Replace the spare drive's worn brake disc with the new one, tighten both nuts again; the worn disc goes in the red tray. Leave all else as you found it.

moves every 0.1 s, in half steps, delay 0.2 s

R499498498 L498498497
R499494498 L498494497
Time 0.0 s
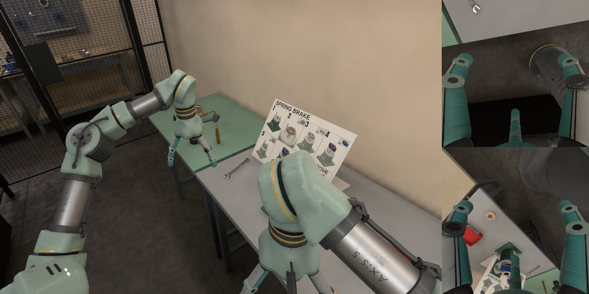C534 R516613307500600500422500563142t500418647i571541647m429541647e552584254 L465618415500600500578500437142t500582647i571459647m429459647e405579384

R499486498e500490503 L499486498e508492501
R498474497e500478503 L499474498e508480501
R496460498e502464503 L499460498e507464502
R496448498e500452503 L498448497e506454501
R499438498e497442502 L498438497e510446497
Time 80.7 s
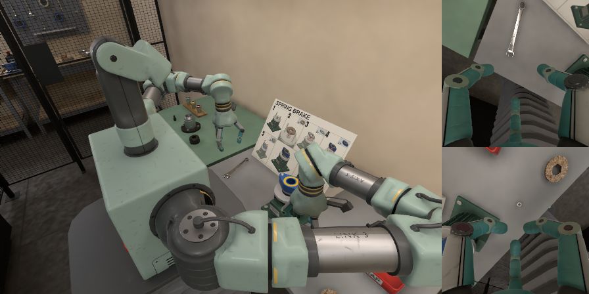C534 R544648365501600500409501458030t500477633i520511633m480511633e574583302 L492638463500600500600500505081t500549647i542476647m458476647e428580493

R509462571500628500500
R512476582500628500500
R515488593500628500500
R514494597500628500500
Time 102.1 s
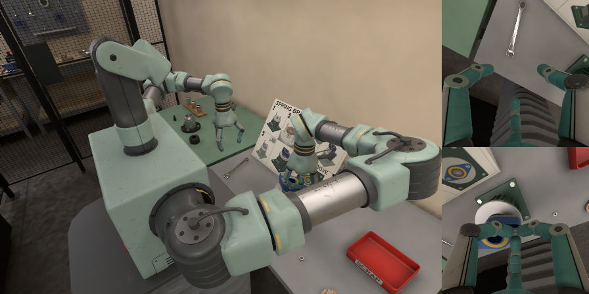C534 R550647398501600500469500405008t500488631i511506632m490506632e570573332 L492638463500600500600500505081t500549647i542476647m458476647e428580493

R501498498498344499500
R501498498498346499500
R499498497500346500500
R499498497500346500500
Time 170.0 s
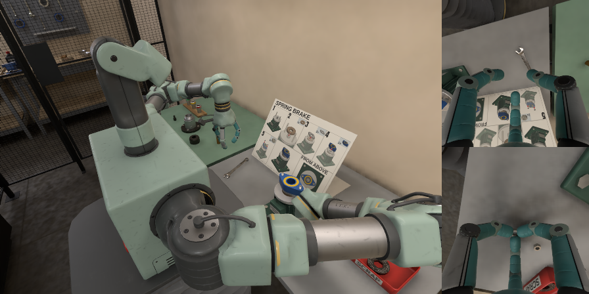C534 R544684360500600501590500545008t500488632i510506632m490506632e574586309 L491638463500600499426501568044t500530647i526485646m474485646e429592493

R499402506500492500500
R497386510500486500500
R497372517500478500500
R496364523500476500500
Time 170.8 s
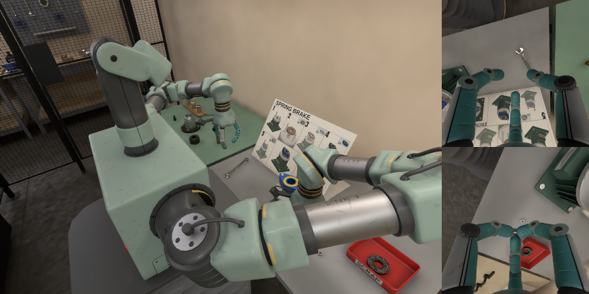C534 R544648366500600501581499559008t500488632i510506632m490506632e570558309 L491638463500600499426501568044t500530647i526485646m474485646e429592493

R487472632500470500500
R487486639500472500500
R487496639502474501500
R486498636503474499500
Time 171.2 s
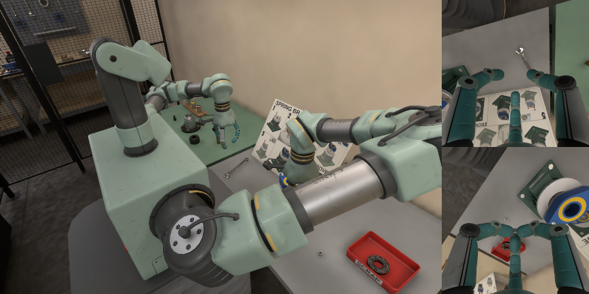C534 R542638385500600500569500572008t500488632i510506632m490506632e566553328 L491638463500600499426501568044t500530647i526485646m474485646e429592493

R487500627503476499500
R486504613503478499500
R491514578501486498500
R494522541500492500500
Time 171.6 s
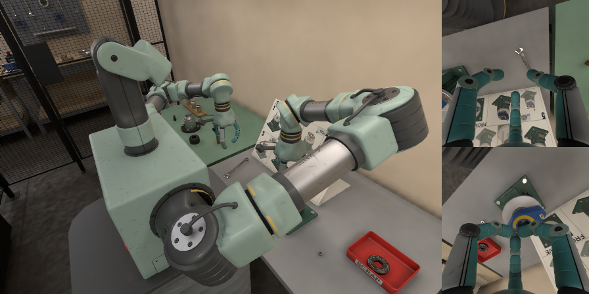C534 R540638406500600500559500581008t500488632i510506632m490506632e562555343 L491638463500600499426500568044t500530647i526485646m474485646e429592493

R499520513
hold
R500502496503500499500
hold
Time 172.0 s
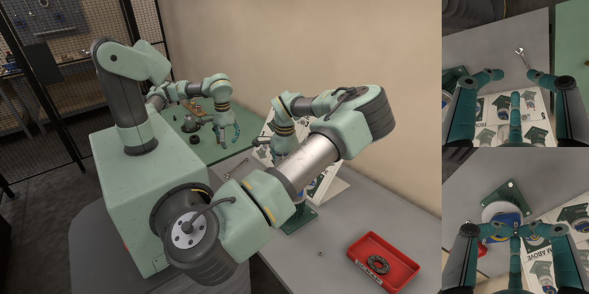C534 R539641416500600499554501584008t500488632i510506632m490506632e558558353 L491638463500600499426501568044t500530647i526485646m474485646e429592493

hold
hold
R498502499500484500500
R501508498500470500500
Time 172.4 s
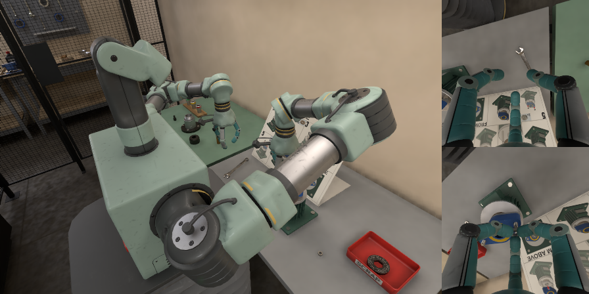C534 R539642416500600500554500584008t500488632i510506632m490506632e558559352 L491638463500600499426501568044t500530647i526485646m474485646e429592493

R501514498500464500500
R501516498500470500500
R499510497500482500500
hold
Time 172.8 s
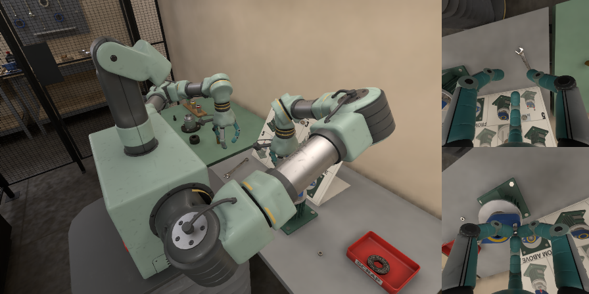C534 R539643417500600500543500590008t500488632i510506632m490506632e558559353 L491638463500600499426501568044t500530647i526485646m474485646e429592493

hold
hold
hold
R499498497
R499500497
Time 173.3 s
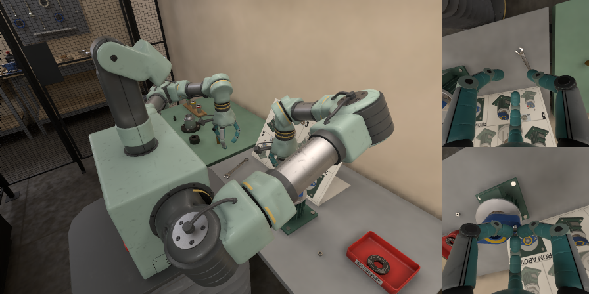C534 R539645417500600500535500594008t500488632i510506632m490506632e558560353 L491638463500600499426501568044t500530647i526485646m474485646e429592493

R499504497
R499508497
R499510497
R498508496
R498506496
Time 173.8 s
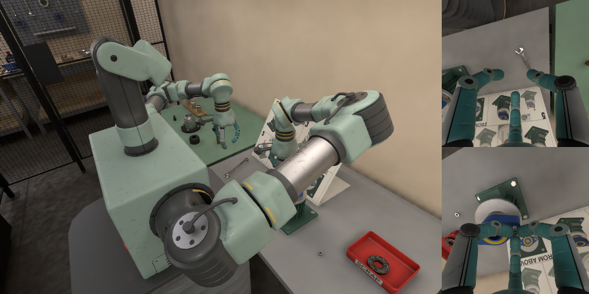C534 R539646417500600500535500594008t500488632i510506632m490506632e558561354 L491638463500600499426501568044t500530647i526485646m474485646e429592493

hold
hold
R499500497500548500500
R498500496500598500500
R498500496500640500500t500506496i492495494
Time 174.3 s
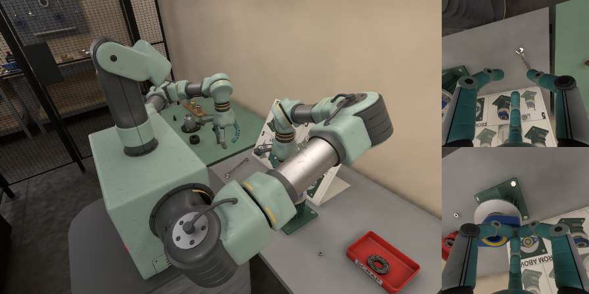C534 R539647417500600500535500594008t500488632i510506632m490506632e559562354 L491638463500600499426501568044t500530647i526485646m474485646e429592493

R498500496500652500500
R498500496500656500500
R498500496500656500500
R497500498500656500500
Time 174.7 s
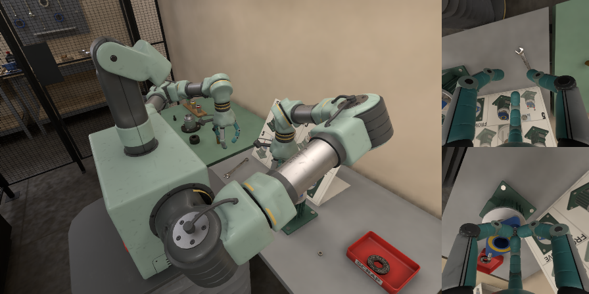C534 R539647417500600500584500554008t500488632i510506632m490506632e559563353 L491638463500600499426501568044t500530647i526485646m474485646e429592493

R497500498502656501500
R497500498502656501500
R497500498503656499500
R498500499500656500500
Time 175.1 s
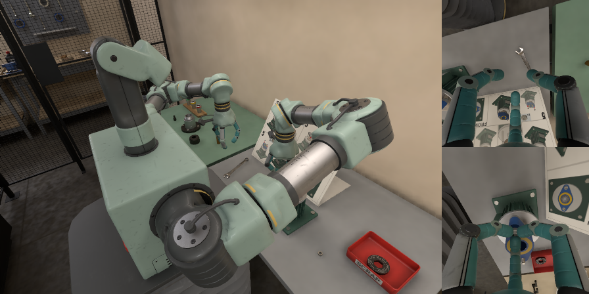C534 R539647416500600500595500468008t500488632i510506632m490506632e560565353 L491638463500600499426501568044t500530647i526485646m474485646e429592493

R498500499500654500500
R498500499500656500500
R498500499500656500500
R498500499500656500500
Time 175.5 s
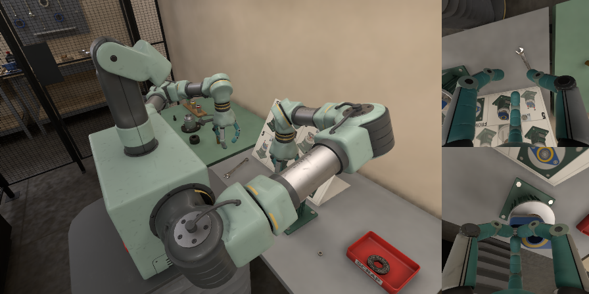C534 R539647416500600500525500403008t500488632i510506632m490506632e561568352 L491638463500600499426501568044t500530647i526485646m474485646e429592493

R498500499502656501500
R498500499501656498500
R498500499501656498500
R498500499500656500500
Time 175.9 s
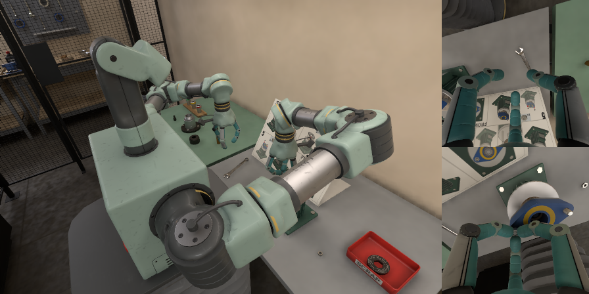C534 R539647416500600500440500420008t500488632i510506632m490506632e562571352 L491638463500600499426501568044t500530647i526485646m474485646e429592493

R499500497502656501500
R499500497502656501500
R499500497500656500500
R499500497500656500500
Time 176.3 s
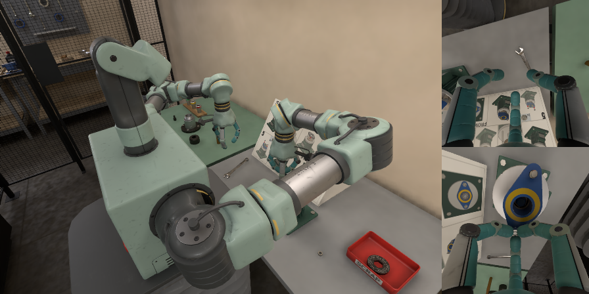C534 R539647417500600500401500485008t500488632i510506632m490506632e562574351 L491638463500600499426501568044t500530647i526485646m474485646e429592493

R499500497500640500500t500504498i494496496m506495495
R499500497500556500500t500501499i498499498m502498498
R499500497500460500500t500499500i501500500m499500500
R499500497500386500500t500498500i502501500m498501500
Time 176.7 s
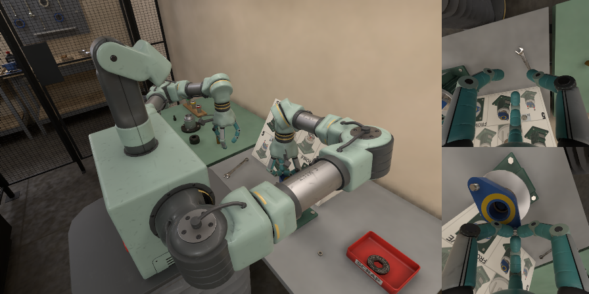C534 R539647417500600500425500566008t500488632i510506632m490506632e563579351 L491638463500600499426501568044t500530647i526485646m474485646e429592493

R499500497500354500500t500496500i503502500m497502500
R499500497500348500500t500495500i504502500m496503500
R499498497500346500500i504502500
R499496497500346500500t500499500
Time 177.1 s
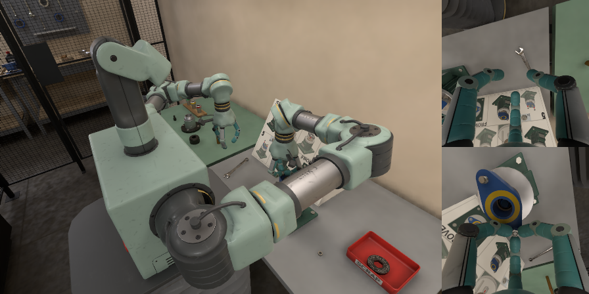C534 R539647417500600500406500533012t500485632i512507631m488506632e563577351 L491638463500600499426501568044t500530647i526485646m474485646e429592493

R499496497500346500500t500500501m498501501
R499498495500346500500t500500501i501500501
R498496496500346500500i501500501
R498498496500344500500t500499500
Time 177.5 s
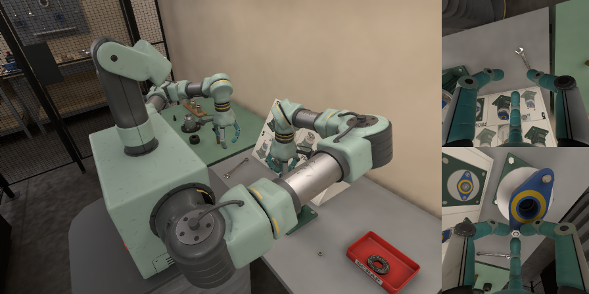C534 R539647417500600500415500448019t500482632i515509632m485508632e562572352 L491638463500600499426501568044t500530647i526485646m474485646e429592493

R499496497500344500500
R500498496500346500500
R499496497500346500500
R499498497500346500500
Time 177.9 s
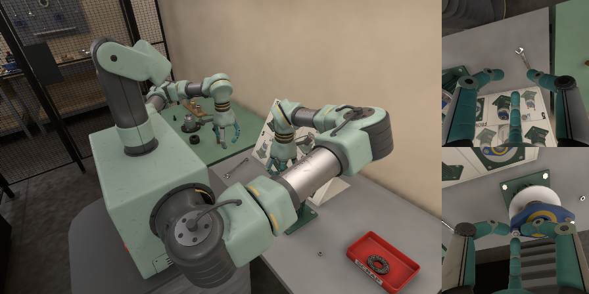C534 R539647417500600500487500401020t500481632i516509632m485509632e561568353 L491638463500600499426501568044t500530647i526485646m474485646e429592493

R499498497500346500500
R499498497500346500500
R499496497500346500500
R498496496500346500500
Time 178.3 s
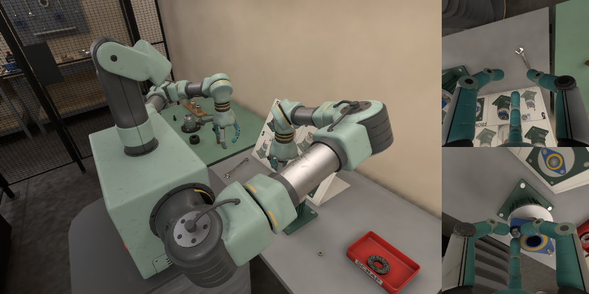C534 R539647417500600500569500427021t500481632i516509632m485509632e560565353 L491638463500600499426501568044t500530647i526485646m474485646e429592493

R499498497500346500500
R499498495500346500500
R499498497500346500500t500504500i496498500m503498500
R499496497500344500500t500505500m504498500
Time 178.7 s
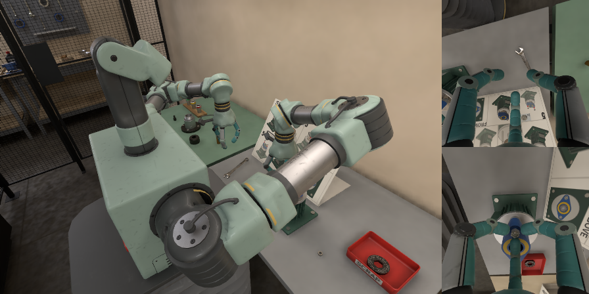C534 R539647417500600500598500519021t500481632i516509632m485509632e559563354 L491638463500600499426501568044t500530647i526485646m474485646e429592493

R499498497500354500500i496498500m504498500
R499498497500394500500t500504500i496498500m504498500
Rt500499500i496498500m504498500
Ri496498500m499500500
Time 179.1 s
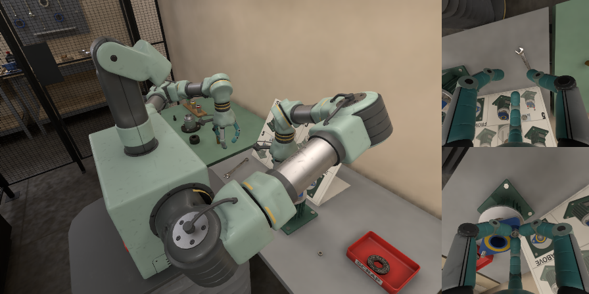C534 R539647417500600500557500582013t500485632i513507632m487507633e558561354 L491638463500600499426501568044t500530647i526485646m474485646e429592493

R499498497500496500500t500501499i498499498m502499498
Rt500505497i495497495m506497495
Rm506497496
Ri495497496m506497496
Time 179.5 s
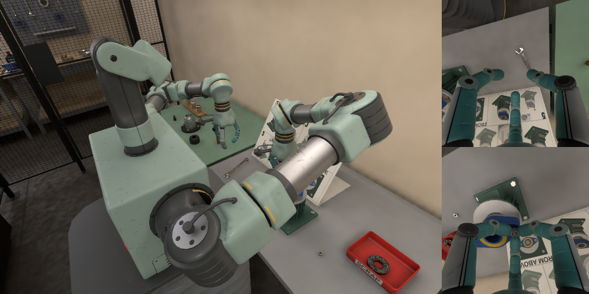C534 R539647417500600500535500594011t500485632i510506633m488506633e558561354 L491638463500600499426501568044t500530647i526485646m474485646e429592493

Rt500504498i494497496m506496496
hold
R499496495
Ri495497497m506497496
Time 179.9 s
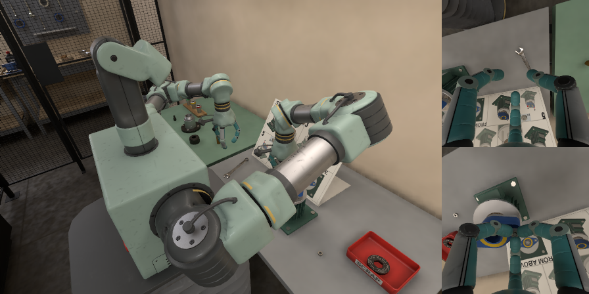C534 R539647417500600500535500594009t500487632i510506632m489506632e558561354 L491638463500600499426501568044t500530647i526485646m474485646e429592493

hold
hold
R499498495500550500500
R500498493500600500500
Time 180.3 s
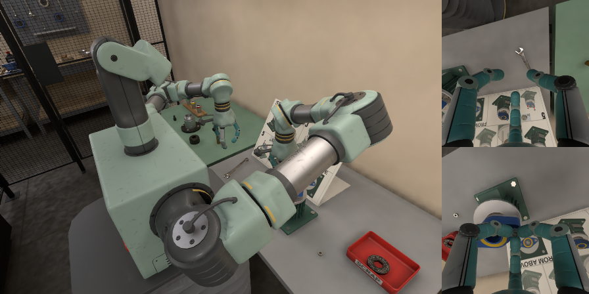C534 R539647417500600500535500594008t500487632i510506632m490506632e558561354 L491638463500600499426501568044t500530647i526485646m474485646e429592493

R500498493500640500500t500504498i494496496m507496496
R499498495500652500500t500504497i493495495m508495495
R499498495500654500500t500505497i492494494m508495494
R499498495500656500500i491494493
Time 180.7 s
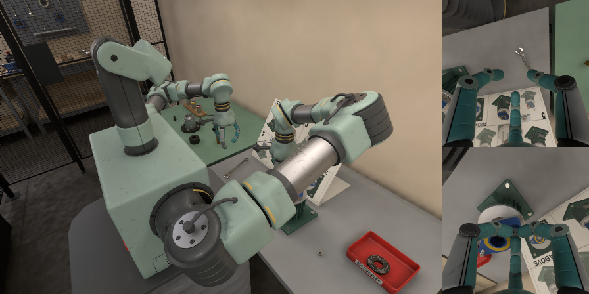C534 R539647417500600500578500563008t500488632i510507632m490506632e559562353 L491638463500600499426501568044t500530647i526485646m474485646e429592493

R499498495500654500500
R499498495500654500500m508496494
R499498495501654498500
R499498497501656498500
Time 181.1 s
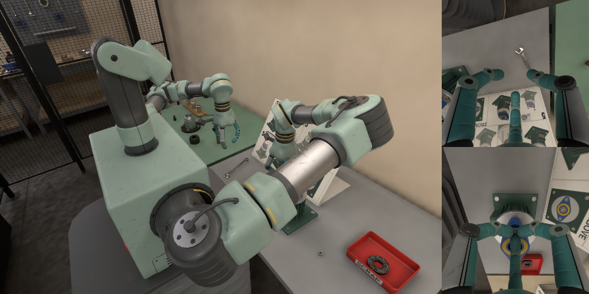C534 R539647416500600500599500490008t500488631i510506632m490506632e559563353 L491638463500600499426501568044t500530647i526485646m474485646e429592493

R499500497501656498500
R499500497502656501500
R499500497502654501500
R500500496500654500500
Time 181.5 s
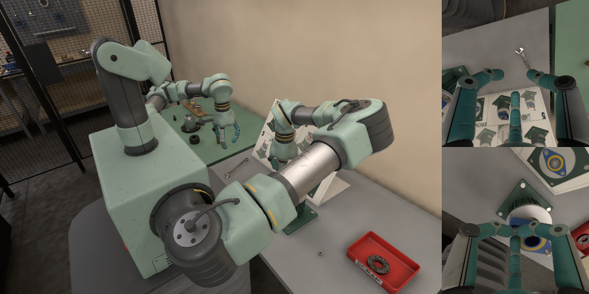C534 R539647416500600500545500411008t500487632i510506632m490506632e560566353 L491638463500600499426501568044t500530647i526485646m474485646e429592493

R500500496500654500500
R500500496500654500500
R500500496500654500500e508530495
R500500496500654500500
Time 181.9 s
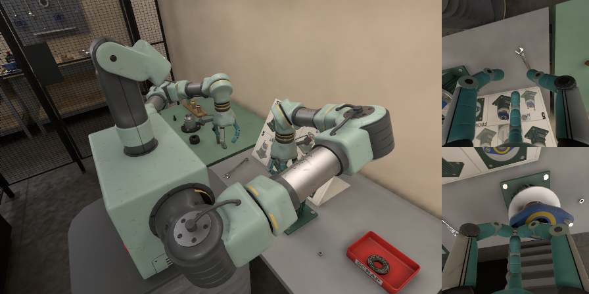C534 R539647416500600500469500405008t500487632i510506632m490505632e561568352 L491638463500600499426501568044t500530647i526485646m474485646e429592493

R500500496500654500500
R502500497500656500500
R502500497500656500500t500506496i492494494m510497494
R500500496500656500500
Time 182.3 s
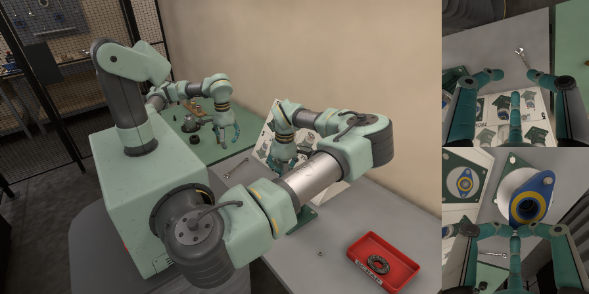C534 R539647416500600500407500464008t500487632i510506632m490506632e562572351 L491638463500600499426501568044t500530647i526485646m474485646e429592493

R500500496500654500500
R500500496500638500500t500504497i494495495m507498495
R500500496500556500500t500501499i498498498m503499498
R501500494500460500500t500499500i501500500m499500500
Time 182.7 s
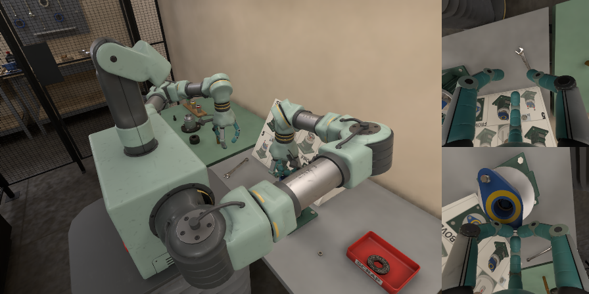C534 R539647417500600500419500559008t500488631i510506632m490506632e563578351 L491638463500600499426501568044t500530647i526485646m474485646e429592493

R500500496500384500500t500497500i502501500m498501500
R500498496500354500500t500496500i503501500m497502500
R500498496500346500500t500495500i504502500m496502500
R498498496500344500500t500497500m497502500
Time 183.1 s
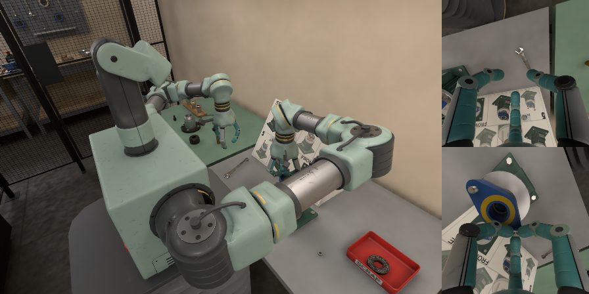C534 R539647416500600500416500554010t500487631i511508632m489506632e563577351 L491638463500600499426501568044t500530647i526485646m474485646e429592493

R498498496500344500500m498502500
R498498496500344500500i502501500
R499496497500346500500t500499501
R499496497500346500500
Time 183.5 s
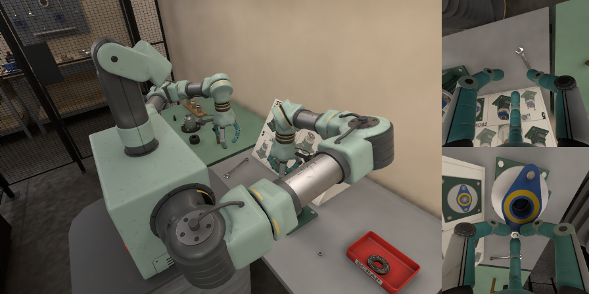C534 R539648416500600500410500457019t500483631i514509632m485509632e562571351 L491638463500600499426501568044t500530647i526485646m474485646e429592493

R499496497501346498500
R499498497500346500500m499500501
R498498496500346500500
R499496497500346500500
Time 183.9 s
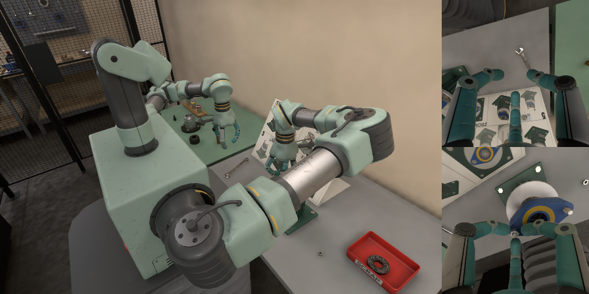C534 R539648416500600500476500403020t500482632i516510632m485509632e561568352 L491638463500600499426501568044t500530647i526485646m474485646e429592493

R499496497500346500500
R499498497500346500500
R499498497500346500500
R498498496500346500500
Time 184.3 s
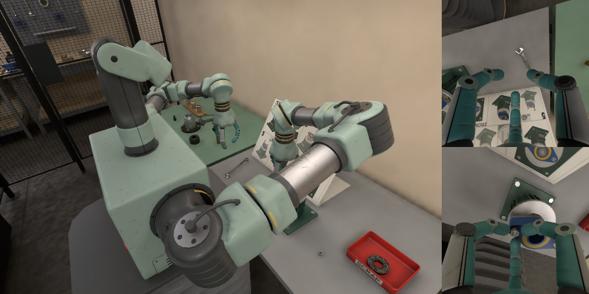C534 R539648416501600500560500420021t500482632i516510632m484509633e560565353 L491638463500600499426501568044t500530647i526485646m474485646e429592493

R499498497500346500500
R498498496500346500500
R499496497500344500500
R499496497500344500500t500504501i497498501m504498500
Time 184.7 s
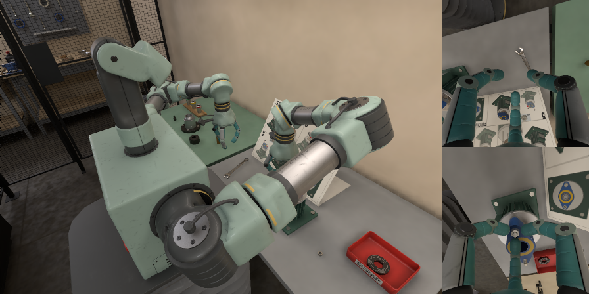C534 R539648416501600500599499485021t500482632i516510632m484509633e559563353 L491638463500600499426501568044t500530647i526485646m474485646e429592493

R500496496500346500500t500505501i497497501
R499498497500354500500t500505500i496497500m505497500
R499498497500396500500t500505500i495497500m505497500
R498498496498442499500t500505500i499499500m505497500
